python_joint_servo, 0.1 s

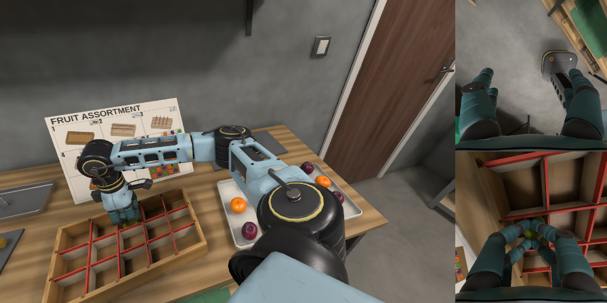R joints 70 49 -72 96 -103 93 89, 499 -234 61, 0 0 -100, -71 70 0, 0, tips 19 -7 131, 19 6 132, -19 7 132, -19 -6 132. L joints 28 120 -6 119 -55 97 -68, 320 385 297, 0 0 -100, 0 -100 0, 112, tips 19 66 131, 19 -66 131, -19 -66 131, -19 66 131. Torso joints 644. Base. Head -62 38. Camera 92 -76 557, 37 -70 -61, -89 -46 0
right.servo_j([1.218, 0.863, -1.264, 1.675, -1.796, 1.624, 1.547])
right.gripper.move(0.000)
right.move_thumb(0.019, -0.007, 0.131)
right.move_index(0.019, 0.006, 0.132)
right.move_middle(-0.019, 0.007, 0.132)
right.move_ring(-0.019, -0.006, 0.132)
left.servo_j([0.488, 2.088, -0.104, 2.073, -0.958, 1.699, -1.185])
left.gripper.move(0.112)
left.move_thumb(0.019, 0.066, 0.131)
left.move_index(0.019, -0.066, 0.131)
left.move_middle(-0.019, -0.066, 0.131)
left.move_ring(-0.019, 0.066, 0.131)
torso.move(0.644)
base.move(0.000, 0.000, 0.000)
head.move(-1.089, 0.660)

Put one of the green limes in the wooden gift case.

right.servo_j([1.223, 0.861, -1.274, 1.655, -1.794, 1.615, 1.352])
right.move_thumb(0.019, -0.004, 0.130)
right.move_index(0.019, -0.001, 0.129)
right.move_middle(-0.019, 0.000, 0.129)
right.move_ring(-0.019, 0.000, 0.129)
left.servo_j([0.484, 2.088, -0.101, 2.071, -0.958, 1.699, -1.185])
head.move(-1.086, 0.660)
